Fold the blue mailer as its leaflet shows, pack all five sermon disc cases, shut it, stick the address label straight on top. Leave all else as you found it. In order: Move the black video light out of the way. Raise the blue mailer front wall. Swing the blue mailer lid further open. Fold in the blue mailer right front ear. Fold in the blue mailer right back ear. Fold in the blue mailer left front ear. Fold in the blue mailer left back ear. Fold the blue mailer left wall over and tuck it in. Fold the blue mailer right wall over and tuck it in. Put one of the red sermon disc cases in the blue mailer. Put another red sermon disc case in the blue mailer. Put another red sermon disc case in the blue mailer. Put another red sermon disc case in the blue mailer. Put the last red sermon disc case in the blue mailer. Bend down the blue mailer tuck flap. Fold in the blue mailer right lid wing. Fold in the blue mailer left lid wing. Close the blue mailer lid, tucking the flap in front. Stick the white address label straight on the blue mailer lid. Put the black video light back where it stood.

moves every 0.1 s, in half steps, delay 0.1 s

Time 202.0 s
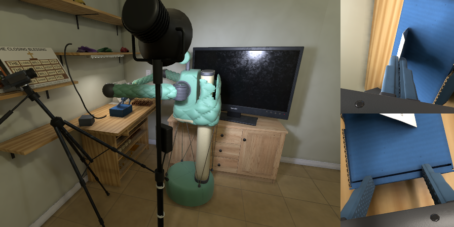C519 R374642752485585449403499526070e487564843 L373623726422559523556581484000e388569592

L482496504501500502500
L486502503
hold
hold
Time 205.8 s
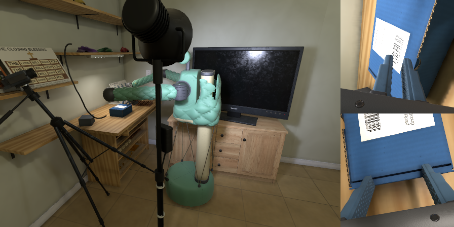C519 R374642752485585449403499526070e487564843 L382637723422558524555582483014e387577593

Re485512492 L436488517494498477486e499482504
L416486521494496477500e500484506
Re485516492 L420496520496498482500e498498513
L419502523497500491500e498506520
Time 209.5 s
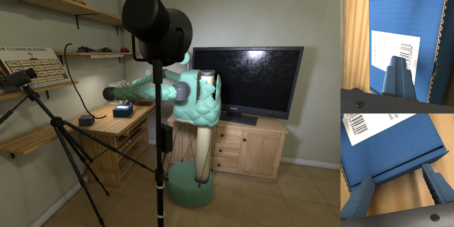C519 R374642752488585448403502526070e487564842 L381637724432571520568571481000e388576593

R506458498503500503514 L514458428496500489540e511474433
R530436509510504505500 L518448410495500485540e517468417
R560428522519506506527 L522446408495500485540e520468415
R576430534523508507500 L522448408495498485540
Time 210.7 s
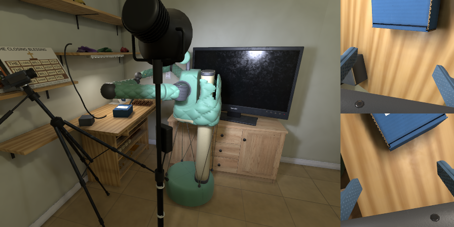C519 R397617762478593472406487532110e511545850 L388616687449585514581553476110e399563555

hold
hold
R503494495 L503496497
R503494495 L503496497
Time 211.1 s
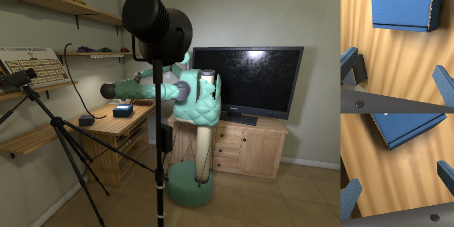C519 R397617763478593472406487532110e511545850 L388616687449585514581553476110e399562555

hold
R503496497
hold
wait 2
B496502501
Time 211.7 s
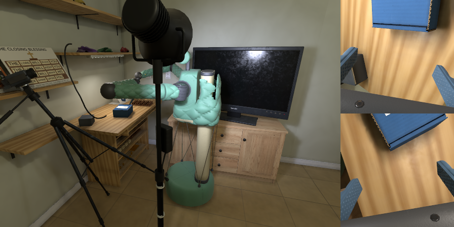C519 R397616762478593472406487532110e511545850 L388616687449585514581553476110e399562555

B489504503
L504496494 B481507504
B475510505
B468513507
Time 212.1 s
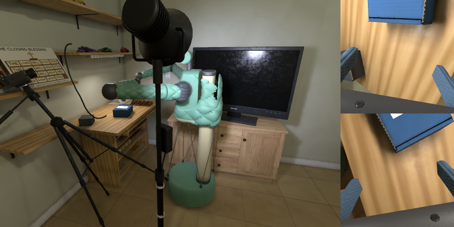C519 R401616758478593472406487531110e514545847 L392616682449585514582553477110e403562550

B462515509
B455518510
B449520511
B445521512
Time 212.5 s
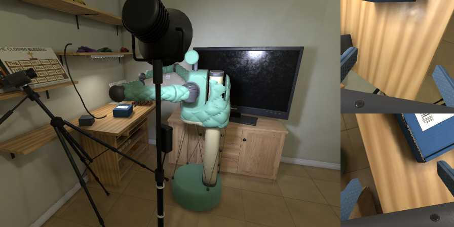C519 R413616742479593471405487529110e523545836 L406616667449585512582553479110e419562537

B441523513
B438525514
B435526514
B432526515
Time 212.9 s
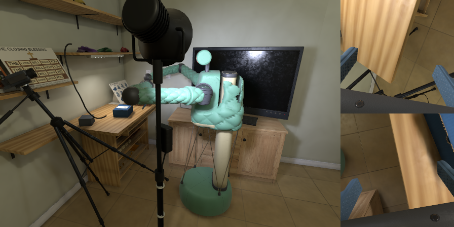C519 R432616721480593470404487525110e537545819 L428616645448585511583553482110e445562516

B429527516
B429527516
B431527515
B432527515
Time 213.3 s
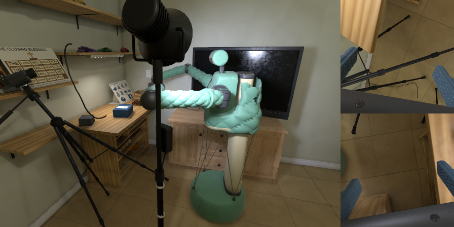C519 R455616697481593470403487521110e555545800 L455616621447585508584553486110e477562493

B433526515
B435525514
B437524514
B441523513
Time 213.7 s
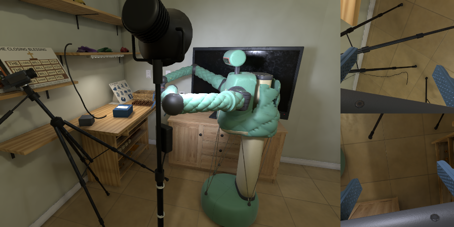C519 R477616675483593469402487517110e573545782 L479616599448585506584553489110e508562473

B447521512
B452519510
B459516509
B464514508
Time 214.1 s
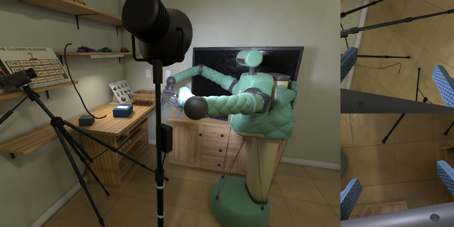C519 R495616658483593468402487514110e589545768 L501616582447585504584553492110e534562457

B471511506
B477509505
B485506504
R502498499 B492503502
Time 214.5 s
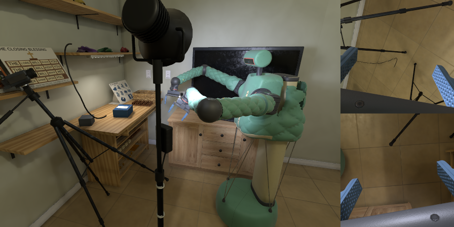C519 R505616650484593468402487512110e597545761 L512616574447585503585553494110e549562448

B496503500
B495506498
B491511496
B486517495
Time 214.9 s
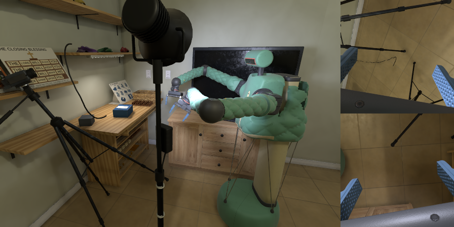C519 R507617649484593468401488512110e600545758 L513617573447585503585553493110e552562446

B481523494
B476529492
B472534490
B467539489
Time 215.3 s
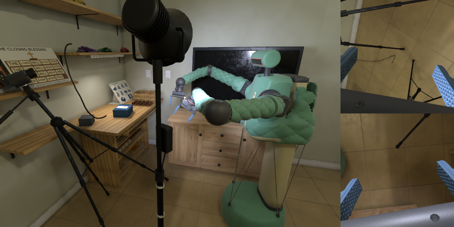C519 R517616640483593468402487514110e610545750 L522616565447585504584553492110e557562438

B464544488
B460548487
B458551486
B455554485
